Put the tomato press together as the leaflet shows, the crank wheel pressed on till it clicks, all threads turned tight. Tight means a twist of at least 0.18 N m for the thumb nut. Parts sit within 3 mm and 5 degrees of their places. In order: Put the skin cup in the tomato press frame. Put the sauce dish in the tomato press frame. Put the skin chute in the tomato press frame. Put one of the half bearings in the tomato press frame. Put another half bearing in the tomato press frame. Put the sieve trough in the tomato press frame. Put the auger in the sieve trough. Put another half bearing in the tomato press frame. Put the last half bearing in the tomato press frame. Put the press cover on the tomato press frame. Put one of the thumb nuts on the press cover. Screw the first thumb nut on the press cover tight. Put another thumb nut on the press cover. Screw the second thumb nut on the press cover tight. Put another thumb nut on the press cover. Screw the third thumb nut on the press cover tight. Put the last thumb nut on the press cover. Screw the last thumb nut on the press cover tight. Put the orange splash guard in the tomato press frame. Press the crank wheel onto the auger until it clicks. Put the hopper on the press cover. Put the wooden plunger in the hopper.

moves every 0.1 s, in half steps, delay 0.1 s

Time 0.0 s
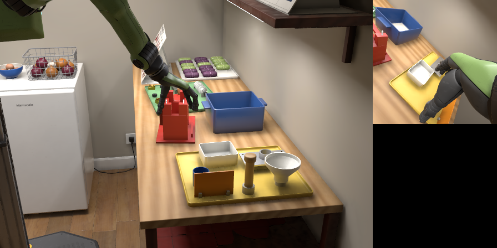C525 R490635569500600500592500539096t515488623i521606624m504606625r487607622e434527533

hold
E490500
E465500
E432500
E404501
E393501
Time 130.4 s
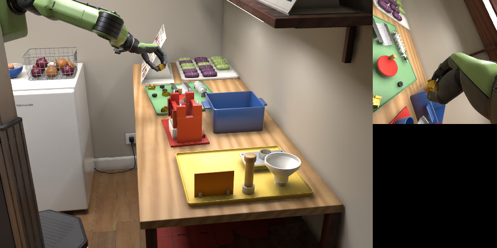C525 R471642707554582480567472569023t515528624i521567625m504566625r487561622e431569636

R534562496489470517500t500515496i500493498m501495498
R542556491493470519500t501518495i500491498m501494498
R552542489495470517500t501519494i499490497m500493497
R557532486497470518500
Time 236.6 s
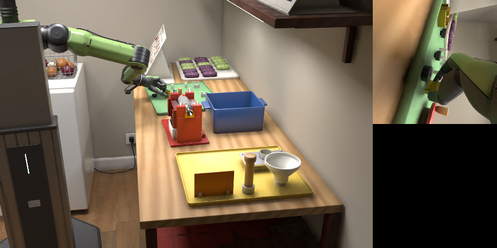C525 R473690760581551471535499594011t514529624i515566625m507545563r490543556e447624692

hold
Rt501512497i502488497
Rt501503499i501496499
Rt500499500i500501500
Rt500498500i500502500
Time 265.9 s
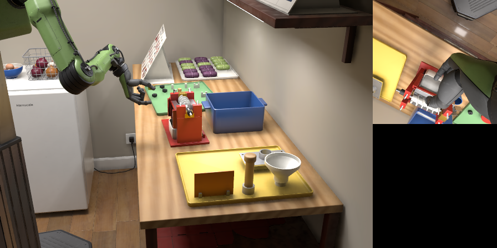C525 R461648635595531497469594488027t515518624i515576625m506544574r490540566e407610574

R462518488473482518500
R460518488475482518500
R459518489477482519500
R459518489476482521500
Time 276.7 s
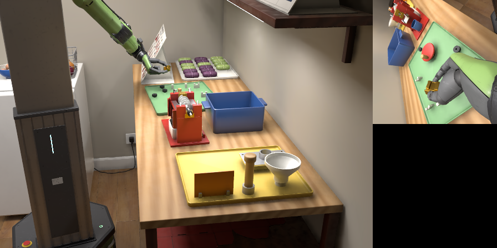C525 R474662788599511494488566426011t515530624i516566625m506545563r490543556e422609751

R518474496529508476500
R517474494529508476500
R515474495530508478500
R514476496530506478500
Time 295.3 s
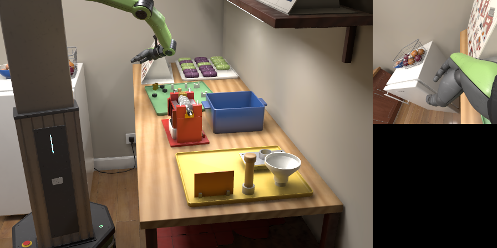C525 R433655788412545484491516598022t515521624i515572625m506544574r490540566e449579733

R571544507508526474500
R571544503506526475500
R572546498504528474500
R572546494502528475500
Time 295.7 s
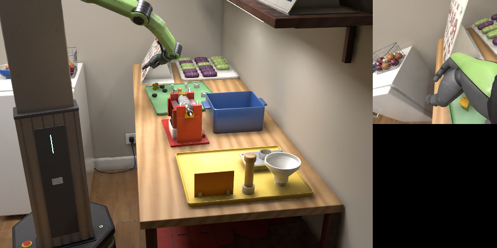C525 R448665790420560503512511599022t515521624i515572625m506544574r490540566e447585731

R571546488502528475500
R565548484502526475500
R540556486501524478500
R516560493501520482500
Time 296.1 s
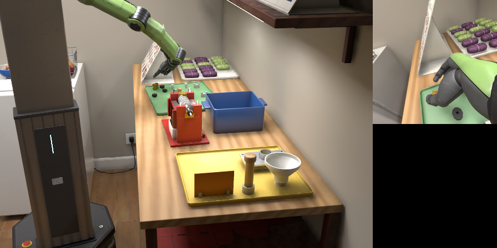C525 R463675787434573518532506594022t515521624i515572625m506544574r490540566e444592728

R502540499501512488500
hold
R500502500
hold
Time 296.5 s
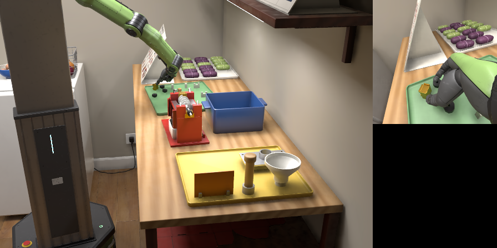C525 R464682787440577523539503592022t515521624i515572625m506544574r490540566e442595727

R498500501
R489504505
R478512510
R474520510501502497500
R477526508501504497500
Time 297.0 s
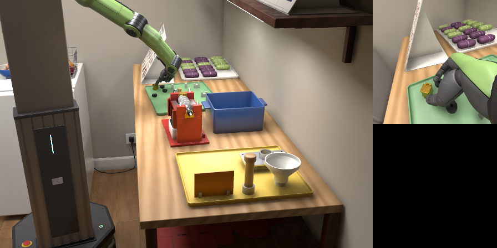C525 R461685789441577523539502592022t515521624i515572625m506544574r490540566e441596727

R486526504500506496500
R495520502502504495500
R500512500
R500504500500502500500
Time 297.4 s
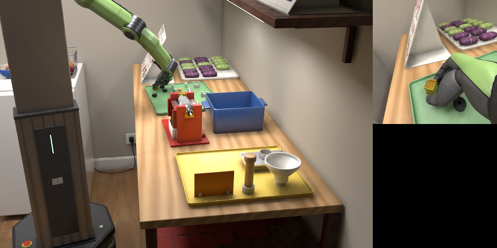C525 R459689789444579526542500591022t515521624i515572625m506544574r490540566e439599726

R500500500
R500500500500500500500
hold
Rt500505500i500497500
Rt500506500i500496500
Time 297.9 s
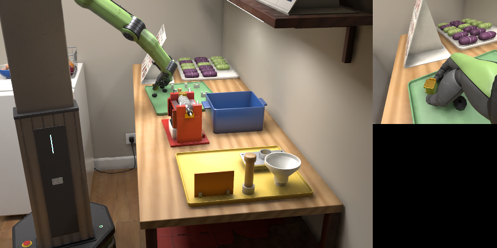C525 R459689789444578526543501590022t515521624i515572625m506544574r490540566e439600726

hold
Rt500505500i500496500
Rt500504500i500496500
Ri500496500
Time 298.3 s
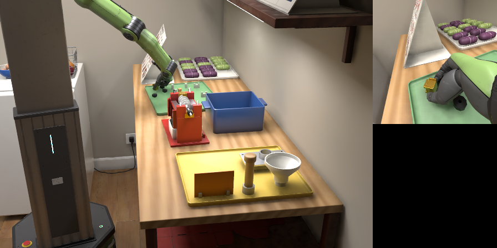C525 R459689789444578526543501590013t515528625i515567626m506544574r490540566e439600726

Rt500504499i500497499r500500499
Rt501510497i501490497m500500497r500500497
Rt501517495i502483495
Rt501518494i502483494m500500497r500500497
R500496500t502518494i503482494m500500497r500500497
R502482499499496503500m500500497r500500497
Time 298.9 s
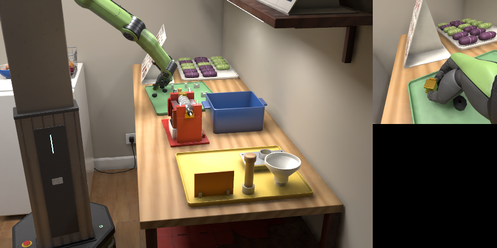C525 R459689789443578526542501591010t515530624i516566625m506544570r490540562e439599726

R503464501497492508500m500500497r500500497
R503444503497486512500i502483495m500500497r500500497
R502430504497482517500
R498418505497478519500m500500497r500501497
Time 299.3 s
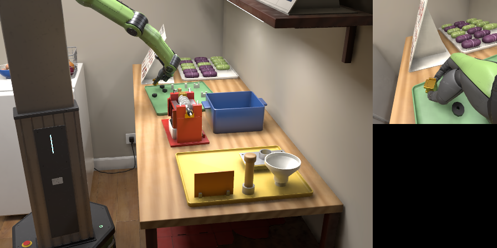C525 R460679790436574519534506594010t515530624i516566625m506544567r490540559e444592728

R491420509499474518500
R469458518506474504500t502517495m500500497
R446506526515478489500i502482494m500501498r500501499
R437534531521482479500
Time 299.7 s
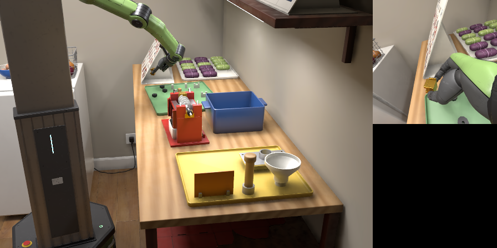C525 R454670793431572510516503599010t515530624i516566625m506544564r490541557e447586731

R436540533524484476500
R432538535523484474500
R431534536523486474500m500500499r500501499
R431528537523486474500
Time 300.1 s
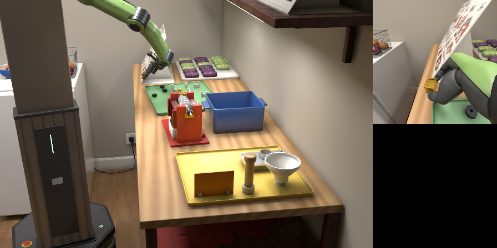C525 R440679800443581515504484599011t515530624i515566625m506545563r490542556e444591729

R431524537522486475500
R429518536521486473500
R427514537521486473500
R428508539521486473500
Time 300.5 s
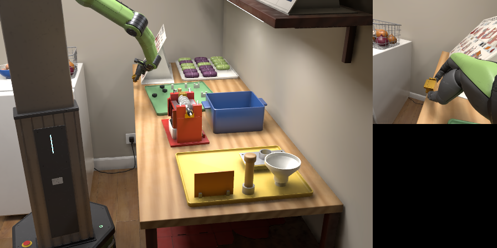C525 R424684810459588525487468594011t515530624i515566625m506545563r490543555e441596728

R427502537520486471500
R429496536520486471500
R428492535520486471500
R428486535520488471500
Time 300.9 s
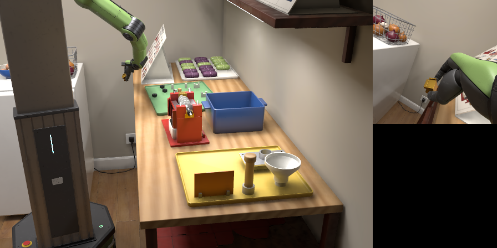C525 R409683818476591534470459586011t515530624i515566625m506545563r490543555e437602727

R428482535520488471500
R431476531518488472500
R432470529517488470500
R434464528517486470500
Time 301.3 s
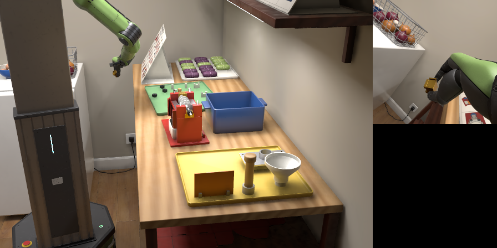C525 R395678825492589544454457578011t515530624i515566625m506545563r490543555e433607727

R435460527519486469500
R436456524517486470500
R439452521517488470500
R441446520517488470500
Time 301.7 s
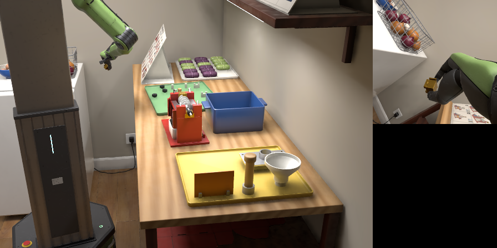C525 R383668830506583555438460567011t515530624i515566625m506545563r490543555e428612727

R444442517517488470500
R447440513517488468500
R449438510517488468500
R452432506515488469500
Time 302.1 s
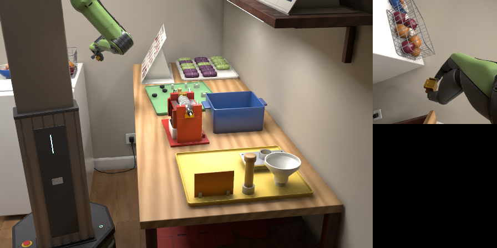C525 R374657833518574565426467558011t515530624i515566625m506545563r490543555e422617728

R457430502515488469500
R460428498515488469500
R463428495514488467500
R466426493514488467500
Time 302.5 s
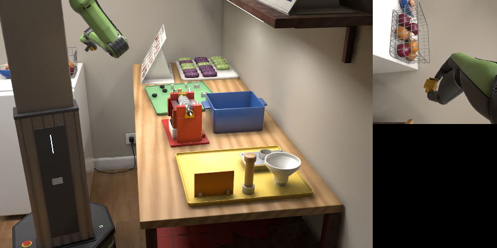C525 R365641834528562574415480549011t515530624i515566625m506545563r490543555e417621729

R472430491513490470500
R481454493509492481500
hold
R500498500
